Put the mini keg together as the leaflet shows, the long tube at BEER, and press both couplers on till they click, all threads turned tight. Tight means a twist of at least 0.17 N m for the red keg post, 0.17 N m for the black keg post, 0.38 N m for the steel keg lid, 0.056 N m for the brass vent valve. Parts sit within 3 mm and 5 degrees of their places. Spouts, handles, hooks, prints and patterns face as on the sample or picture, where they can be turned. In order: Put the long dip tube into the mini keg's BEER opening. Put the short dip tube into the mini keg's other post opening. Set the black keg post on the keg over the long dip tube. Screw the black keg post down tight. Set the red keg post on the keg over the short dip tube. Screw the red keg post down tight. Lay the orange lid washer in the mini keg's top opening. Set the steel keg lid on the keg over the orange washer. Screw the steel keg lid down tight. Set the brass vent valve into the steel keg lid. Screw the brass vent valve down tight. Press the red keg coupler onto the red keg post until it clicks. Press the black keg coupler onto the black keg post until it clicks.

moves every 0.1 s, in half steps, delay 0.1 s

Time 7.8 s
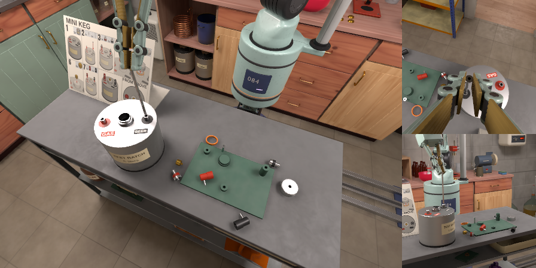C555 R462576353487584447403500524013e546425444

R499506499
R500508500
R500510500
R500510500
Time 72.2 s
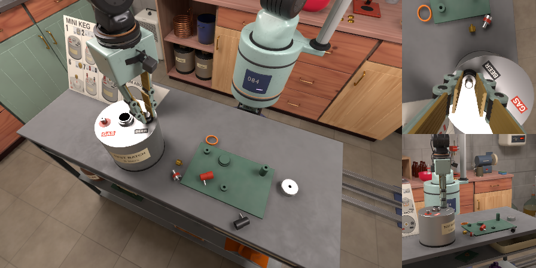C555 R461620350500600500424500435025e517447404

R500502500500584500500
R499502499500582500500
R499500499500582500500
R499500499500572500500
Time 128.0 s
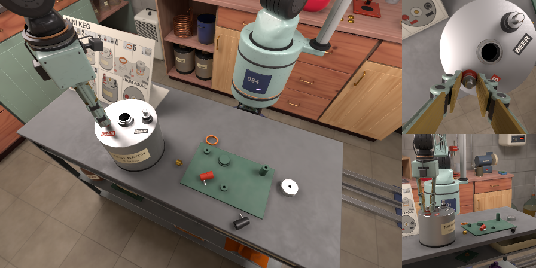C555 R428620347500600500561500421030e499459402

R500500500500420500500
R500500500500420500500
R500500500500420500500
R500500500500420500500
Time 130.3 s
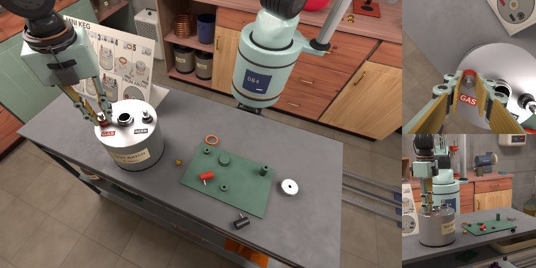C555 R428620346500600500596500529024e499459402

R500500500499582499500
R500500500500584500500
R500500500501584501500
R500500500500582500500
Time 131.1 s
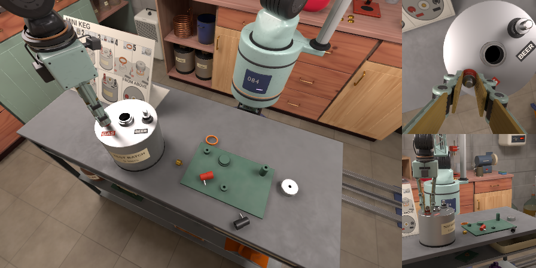C555 R428620347500600500553500415024e499459402

R501500499500582500500
R501500499500584500500
R501500499500584500500
R501500499499582501500
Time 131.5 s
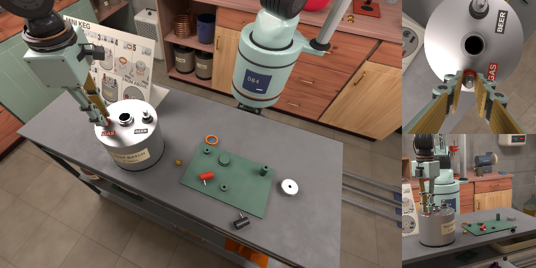C555 R428620347500600501494501400025e499459402

R499500499499584501500
R499500499500584500500
R499500499499582499500
R500500497499582501500
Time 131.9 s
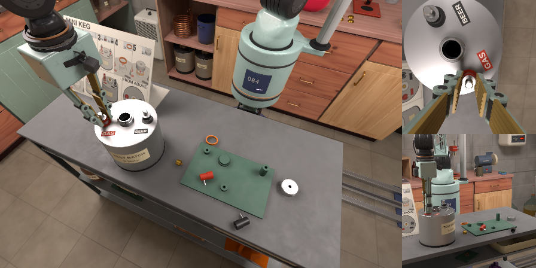C555 R428620347500600501437501422025e499459402

R500500497499582501500
R500500497500582500500
R499500499500582500500
R499500501499578501500
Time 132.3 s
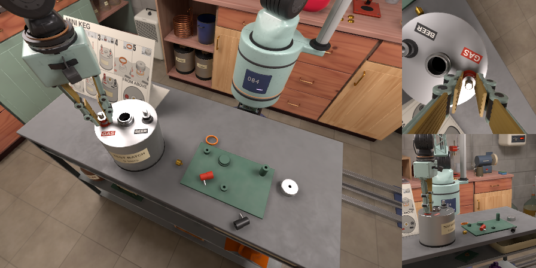C555 R428620346500600501406500465025e499459401

R499500501499550501500
hold
hold
R500500500500502500500
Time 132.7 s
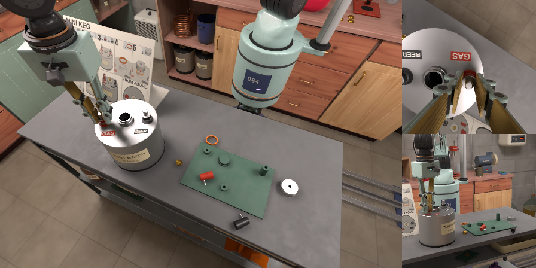C555 R428621347500600500400500501024e499459402

R500500500500506500500
R500500500500522500500
R500500500500538500500
R499500499500548500500
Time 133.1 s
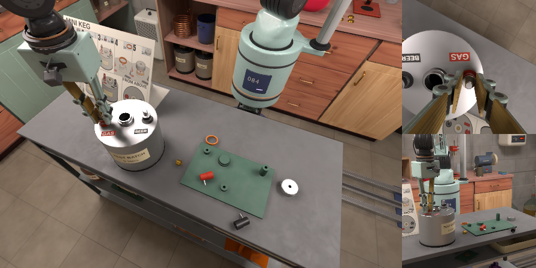C555 R428621347500600500401500515025e499459402

R500500500500546500500
R500500500500528500500
hold
R500500500500504500500
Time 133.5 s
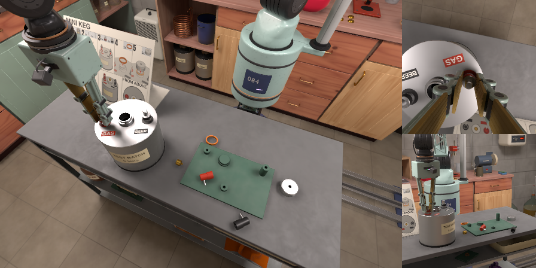C555 R428621347500600500406500535024e499459402

hold
hold
R500500500500520500500
R500500500500540500500
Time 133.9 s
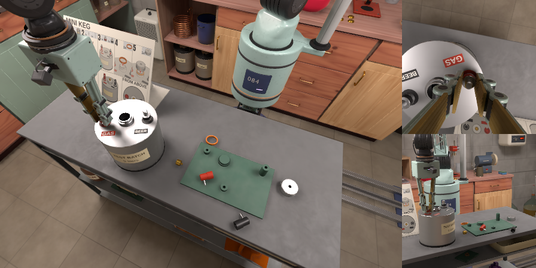C555 R428621347500600500409500540024e499459402

R500500500500548500500
R500500500500544500500
R500500500500528500500
hold
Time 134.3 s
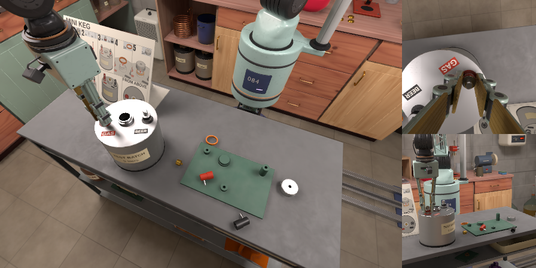C555 R428621347500600500423500564024e499459402

hold
R500500500500502500513
hold
hold
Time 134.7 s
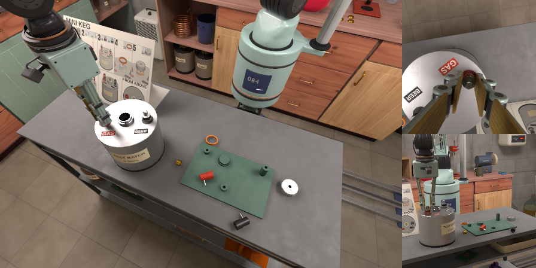C555 R428621347500600500424500565033e499459402

hold
hold
hold
R500486500
R501470499499500501500
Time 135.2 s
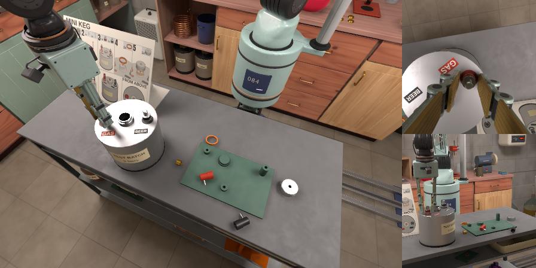C555 R428620347500600500424500565037e499459402

R508444500491498503500
R523426503483496503503
R552426508476490501500
R582444507472486500507
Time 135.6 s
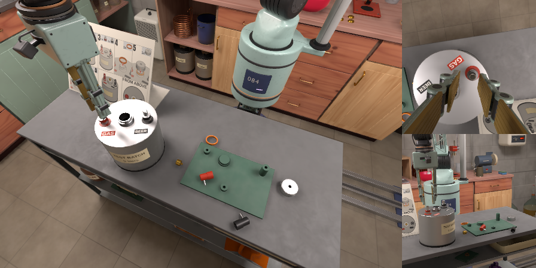C555 R434606347498599489422505562039e509448412

R600468509472484500500
R607480513472484500505
R603492512475484502500
R599500510477484505505
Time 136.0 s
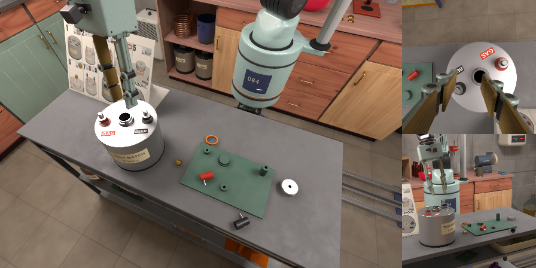C555 R453601349497596471416514552049e521438422

R597502509483484508500
R593504510489484511505
R590504510493484515500
R588506510497482517504
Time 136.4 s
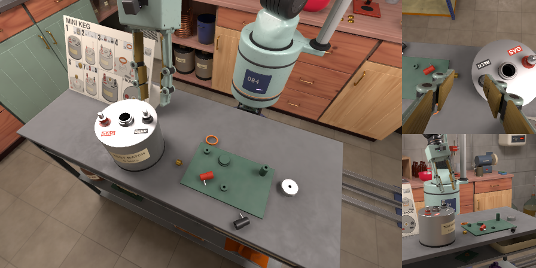C555 R473601351492591459409510541060e535431429

R582506510503482517500
R575508508505482517505
R569512508507480516500
R559518509510482513500
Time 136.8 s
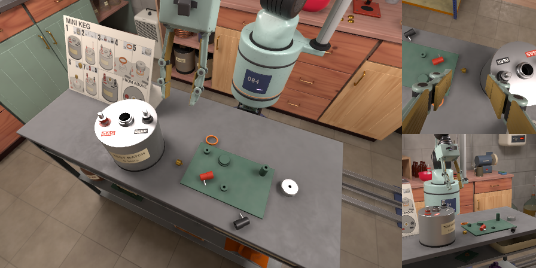C555 R492602353482590460404493527069e550426433

R554522506511482511503
R556530507515480510500
R562542509520478512503
R558548508521478510500
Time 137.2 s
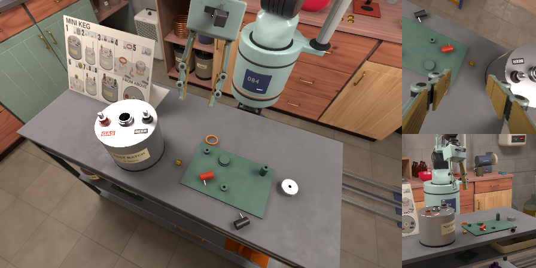C555 R505607355478592467403481512075e556426429

R544548508520482506500
R532548510520484503500
R528552506524484502500
R528566506528484500500
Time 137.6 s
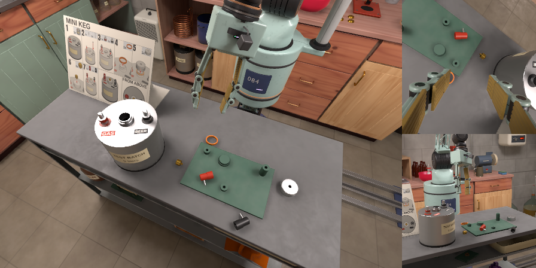C555 R512616356476594478403475497075e556429418

R528586509535482499500
R524598507538482499500
R513594507535486496500
R503590506533490493500
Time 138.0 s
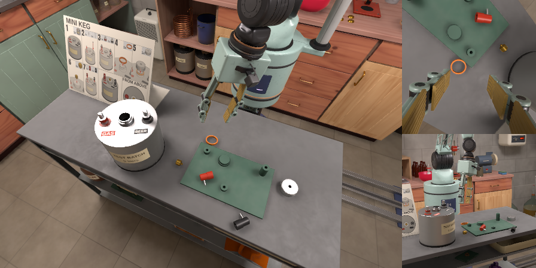C555 R517635358478598500405479479075e551441392

R499584504527492493500
R499568504520496495500
R499548504513498496500
R500530500507498496500
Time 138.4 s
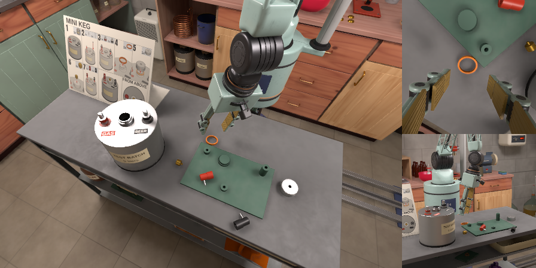C555 R517650358482597515405486472075e545453376

R500516500
hold
hold
hold
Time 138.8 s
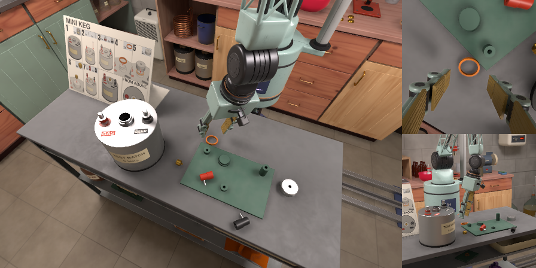C555 R517653358483597517405488471075e543457372

hold
R499506501
R499514501
R499524501
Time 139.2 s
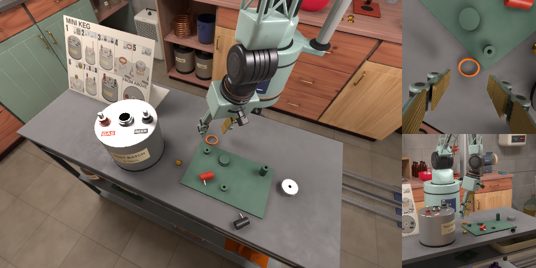C555 R516654358483597517405488471075e543457371

R497532503
R497534503
R499528501
R500520503
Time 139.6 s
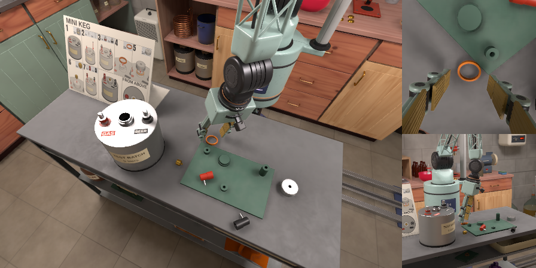C555 R516660359483597517405489472075e540462366

R499514501
R499508501
hold
R500502500
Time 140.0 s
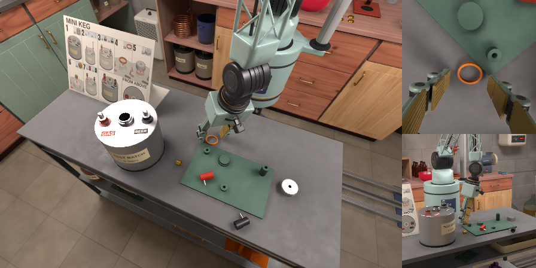C555 R516663359483597517405488472075e538465364

hold
hold
hold
R500500500500500500465
hold
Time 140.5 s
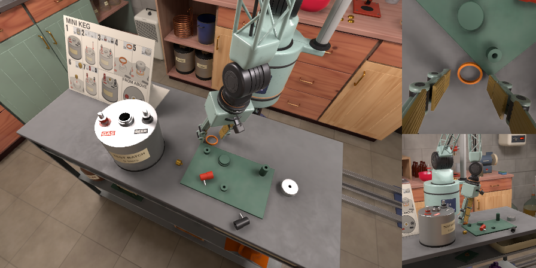C555 R516663359483597517405488471075e538465364

hold
hold
hold
hold
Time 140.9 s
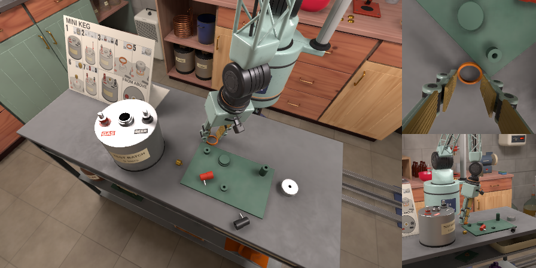C555 R516663359483597517405488471047e538465364

R500498500
R500486500499500501500
R500470500497500503490
R500444500496494501500
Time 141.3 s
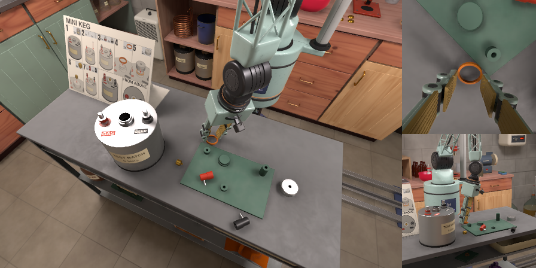C555 R516660359482597516405487472047e540462366

R499422499494484503500
R497406500494476503500
R496400499496472504500
R486398500497468506500
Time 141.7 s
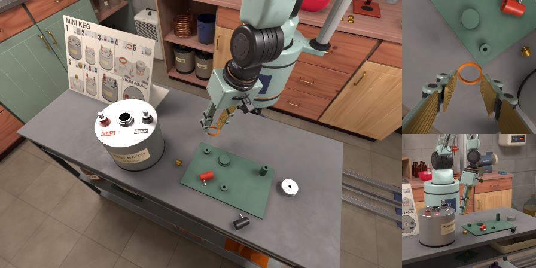C555 R515643359479597509410484460047e545450379

R475400497498466507500
R460404494500466508500
R449410491501466510500
R432420490503468511500
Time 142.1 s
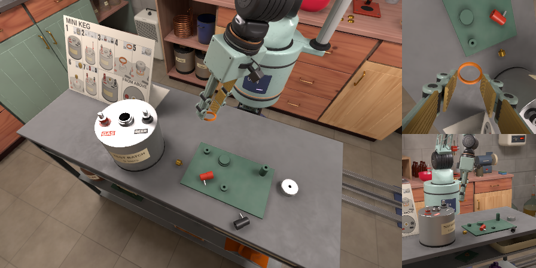C555 R508620358472596500426478436047e554433407

R420430486505468511500
R408444486510470510500
R404454484510470510500
R398466484511470511500
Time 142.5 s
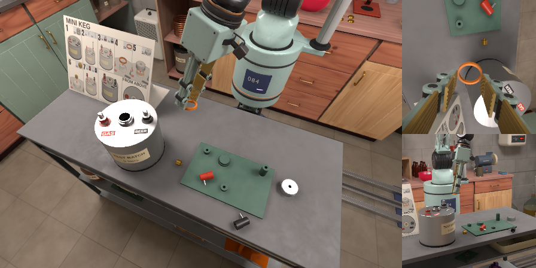C555 R492608355469595498442479421047e553431415

R396472484513470510500
R391480483514472509500
R393484484514474509500
R393492484511476509500
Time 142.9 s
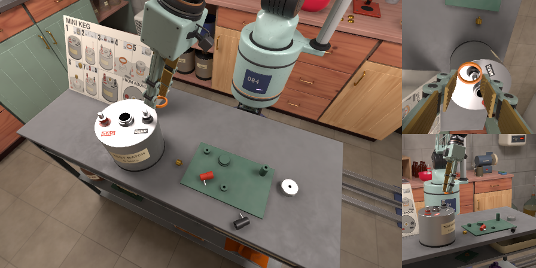C555 R470603352466594499462485409047e545432415

R394502486513478507500
R404522487513480504500
R422538489511484503500
R449546494510488502500
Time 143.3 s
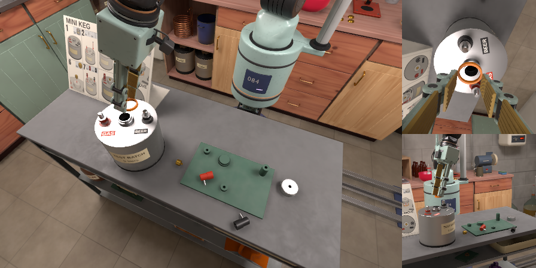C555 R449605349465594502477494403047e533438409

R475548497508490500500
R490538498506494500500
R497526500
hold
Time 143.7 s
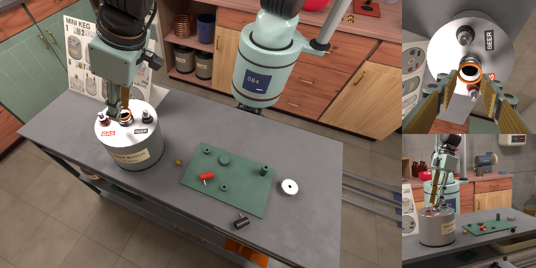C555 R444614348466594506482500402047e524445401

R501504499500500500500
hold
R500502500
hold
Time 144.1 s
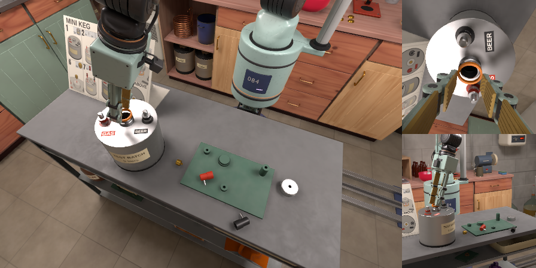C555 R444614348466594506482500402047e524446401

R499502501
R499504501501500499500
R499506501
R500510500
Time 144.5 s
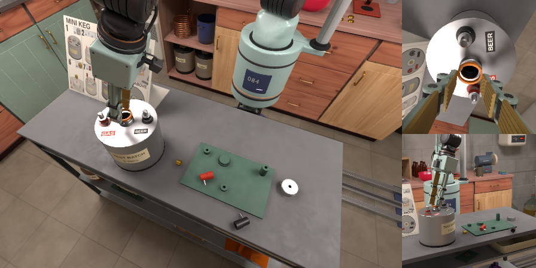C555 R444615349466594506482500402047e524446401

R500512500
R500512500
R500508500
R500504500
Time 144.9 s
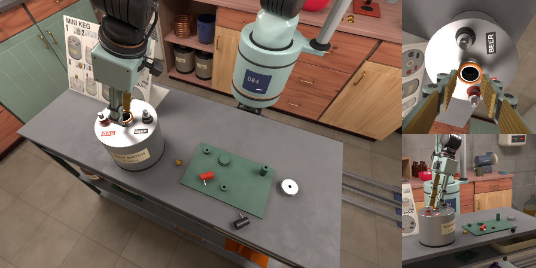C555 R444618349466594506482500402047e522447399

hold
hold
R500500500500500500514
hold
hold
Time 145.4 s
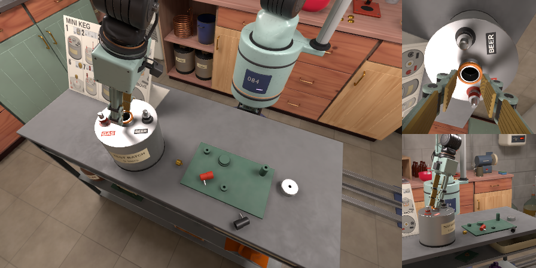C555 R444618349466594506482500402051e522447399

hold
hold
hold
R503488500
R507472499
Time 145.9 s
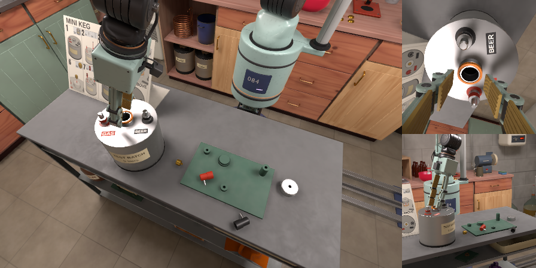C555 R444617349466594506482500402061e523447400

R517448495497494506500
R530434491496488510500
R558442485497478511500
R581466477498470510503
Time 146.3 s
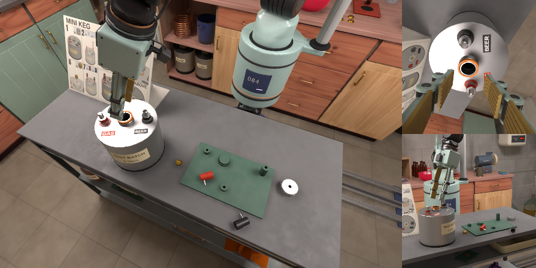C555 R449606347461592502489497401061e530441405

R590494472501466510500
R590508475503466506505
R587520474503464503500
R584524474501464501500
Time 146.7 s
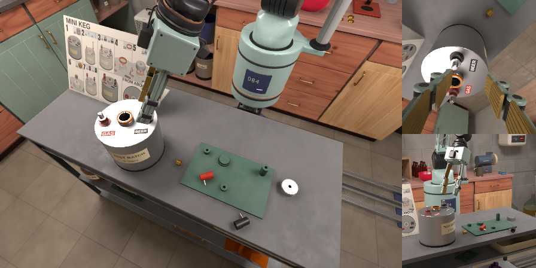C555 R470605341455589491518499402066e546435408

R582528476501464499500
R581530477501464496504
R580530479500464494500
R580530479500464492500
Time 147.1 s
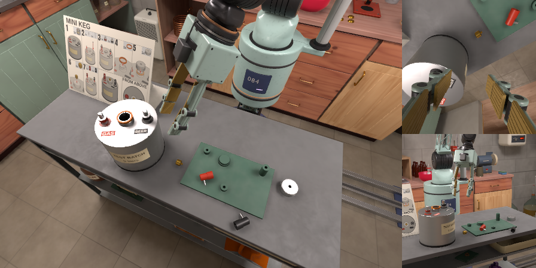C555 R486610336458589481541500409070e550434407

R578530477499464490503
R578530477500464489505
R580532479502464487500
R580530476502462487500
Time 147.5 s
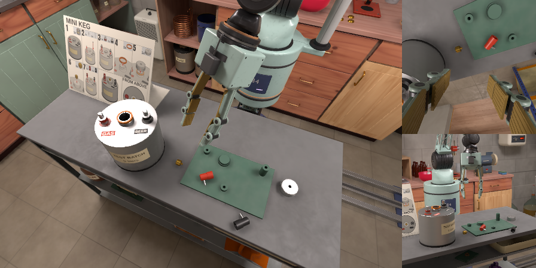C555 R506616330470591471566498425075e554435404

R578530477503464486500
R577528479504464485504
R574528479506466486500
R571526478507466487500
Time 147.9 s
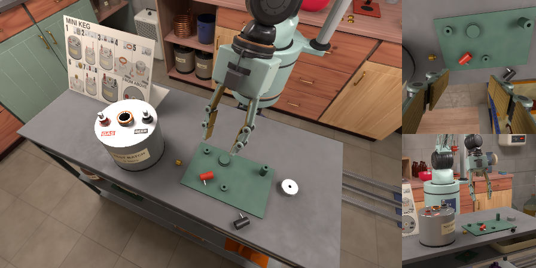C555 R523622326485594469583495444079e555437399

R567522477506468489500
R563520478509470489500
R563520478511470492503
R570524477513466493500
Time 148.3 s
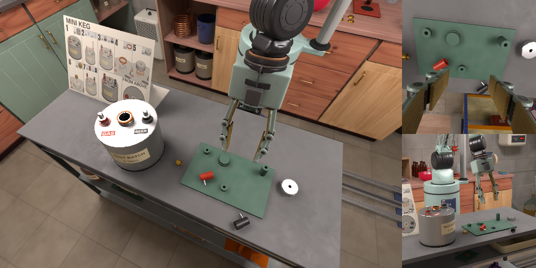C555 R536627322496596472593493463082e557439393

R578526474514462495500
R575524474514464497500
R572522477513466499500
R574524476511466500500
